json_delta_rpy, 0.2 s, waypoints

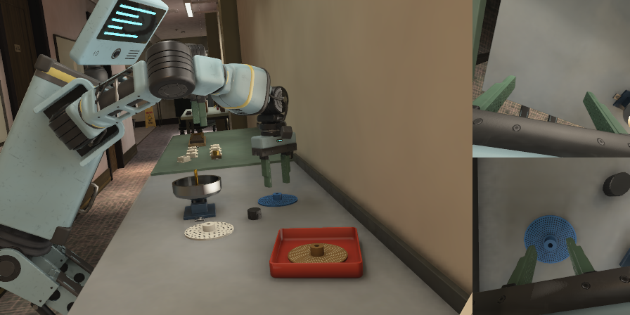R 552 -349 59, 0 -2 -100, -96 -28 1, 48. L 432 15 204, 0 0 -100, 0 -100 0, 110. Base. Camera 165 -1435 333, 25 95 -17, 96 -27 -9

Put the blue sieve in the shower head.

{"right": {"position": {"x": 1.5, "y": 9.9, "z": -8.0}}, "base": {"forward": 0.1, "left": -0.1, "turn_left": 0.0}}
